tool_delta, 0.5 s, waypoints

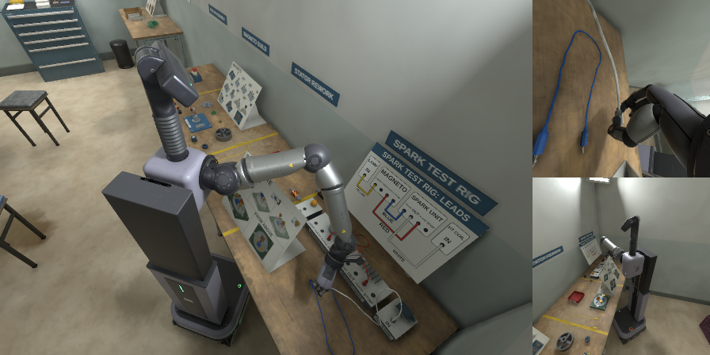R 212 899 325, -20 97 10, -41 1 -91, 3, tips 15 27 90, 15 48 91, 5 38 53, -8 36 47. Base. Camera 986, 2 73 68, 100 -3 0

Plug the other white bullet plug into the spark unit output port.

R581455400497579481497t501507497i501493496m500500500r500500500 B500500500
